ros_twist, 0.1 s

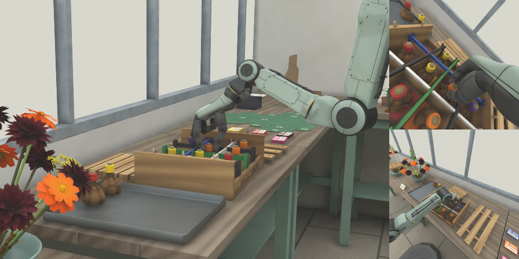R 462 -313 88, 0 0 -100, 95 -32 0, 18, tips 19 37 149, 31 74 150, 8 73 150, -14 52 67. Base. Camera 776 1284 467, -16 -97 -20, -99 16 1

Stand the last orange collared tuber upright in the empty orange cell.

twist: {linear: {x: 0.000, y: 0.000, z: 0.000}, angular: {x: 0.00, y: 0.00, z: 0.00}}
gripper: {position: 0.019}
thumb: {thumb_x: 0.000, thumb_y: 0.000, thumb_z: 0.000}
index: {index_x: 0.000, index_y: 0.000, index_z: 0.000}
middle: {middle_x: 0.000, middle_y: 0.011, middle_z: 0.000}
ring: {ring_x: 0.000, ring_y: 0.000, ring_z: 0.000}
cmd_vel: {linear: {x: 0.000, y: 0.000}, angular: {z: 0.00}}
